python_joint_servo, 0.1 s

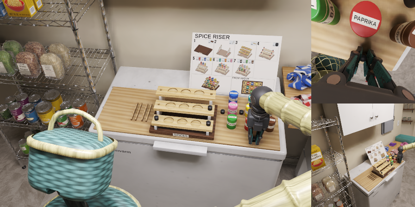R joints 160 59 8 112 -66 -68 31, 617 -509 35, -1 0 -100, -12 -99 0, 15. Torso joints 495. Camera -277 -271 1077, 72 14 -68, 11 -99 -8
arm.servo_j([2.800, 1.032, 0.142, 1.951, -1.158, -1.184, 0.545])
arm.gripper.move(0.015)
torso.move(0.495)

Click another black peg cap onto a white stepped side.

arm.servo_j([2.833, 1.019, 0.156, 1.944, -1.126, -1.225, 0.539])
arm.gripper.move(0.008)
torso.move(0.496)
